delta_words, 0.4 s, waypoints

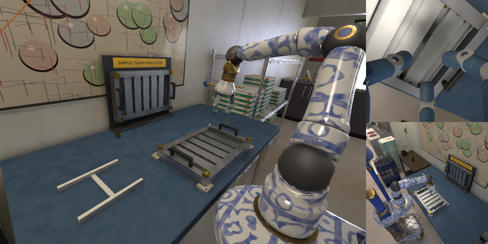R 188 247 754, -10 99 12, 62 -3 78, 40, tips 0 -27 147, 24 14 146, -24 14 147. Base. Camera 1301, 3 39 92, 100 -7 0

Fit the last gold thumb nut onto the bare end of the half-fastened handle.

R left 147 down 1 away 3 tipaway 6 ccw 9 tipleft 4 close 1t500500500i500500500m500500500 B500500500
